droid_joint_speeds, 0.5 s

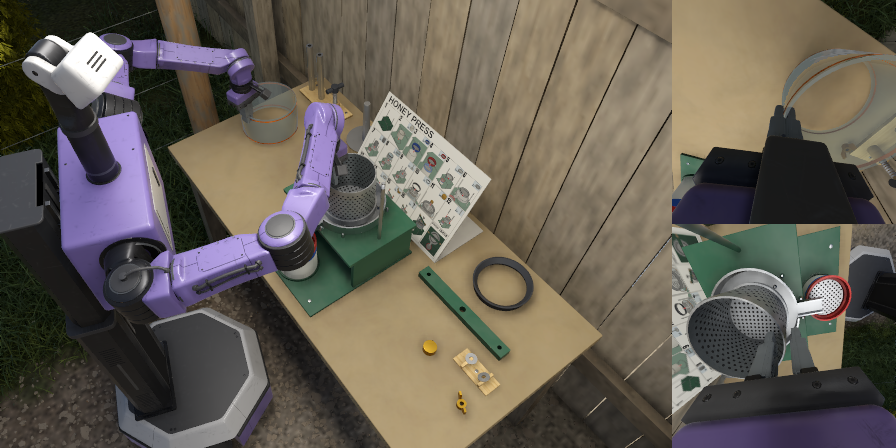R joints 100 7 84 74 -47 -105 -8, 525 42 291, 2 0 -100, -95 -30 -2, 22. L joints 144 96 18 98 57 86 -76, 400 528 114, 0 0 -100, 84 54 -1, 4. Torso joints 725. Base. Camera 272 -870 1394, 17 57 -80, 95 -30 -1

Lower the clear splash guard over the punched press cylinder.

[-0.08, 0.52, 0.01, 0.28, -0.11, 0.00, -0.22, 0.77, 0.13, -0.35, 0.20, 0.16, 0.18, 0.36, 0.00, 1.00, -0.002, 0.000, 0.000, 0.000]
